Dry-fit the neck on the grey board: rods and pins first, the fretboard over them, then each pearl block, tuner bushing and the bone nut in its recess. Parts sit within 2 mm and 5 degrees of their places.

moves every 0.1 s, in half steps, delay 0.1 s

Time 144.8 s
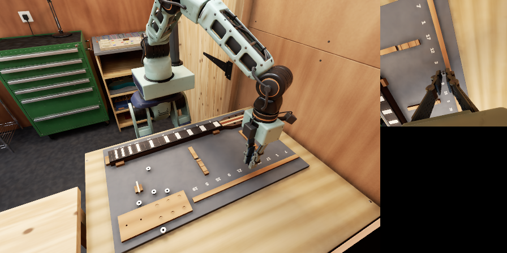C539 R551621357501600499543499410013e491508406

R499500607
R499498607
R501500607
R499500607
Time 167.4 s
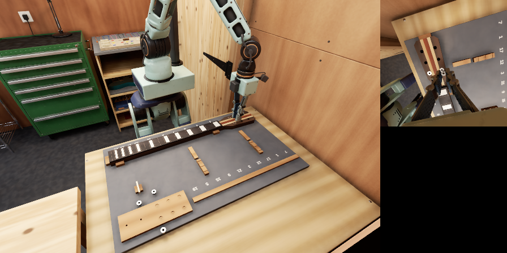C539 R553621419500600499543499410013e491488433

R532520521
R516520509
R505512504
hold
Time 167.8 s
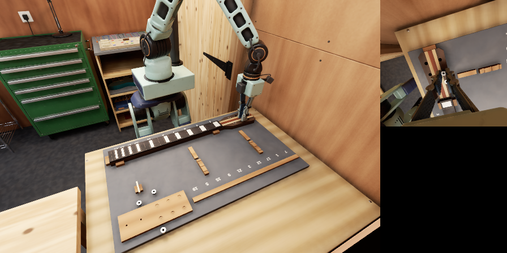C539 R559625423500600500543499410013e498491433

hold
R498502499
R498506499
R500508500
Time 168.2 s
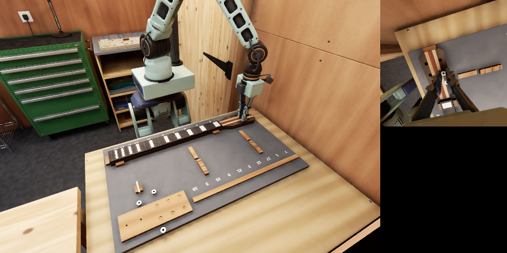C539 R559625423501600499543499410013e499491432

R500506500
hold
hold
hold
R500506500
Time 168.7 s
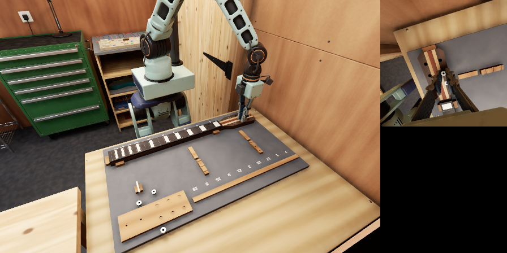C539 R559626423501600499543499410013e499492432

R500512500
hold
hold
hold
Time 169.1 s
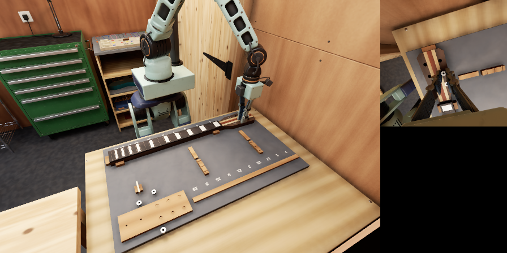C539 R559628423501600500543499410013e500493432

R500502500500500500510
R500502500500500500509
hold
hold
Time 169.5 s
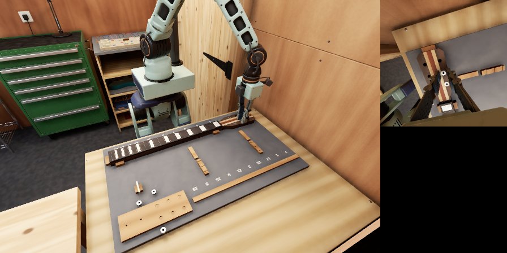C539 R559628423501600499543499410022e500493432

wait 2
R500490500
R496476498
R485468485
R468468468
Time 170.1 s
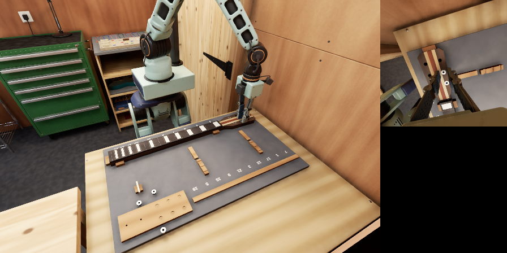C539 R559625422501600499543499410022e499491432

R452476450
R439486436
R431494428
R428498425
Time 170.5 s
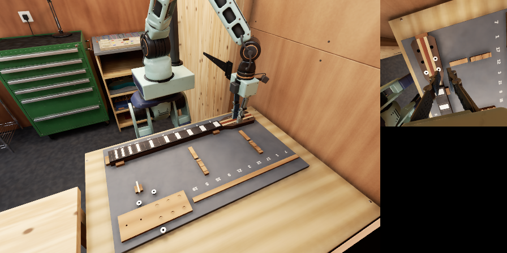C539 R549620412501600499543499410022e489488431

R428500425
R428500426
R427500424
R427500424
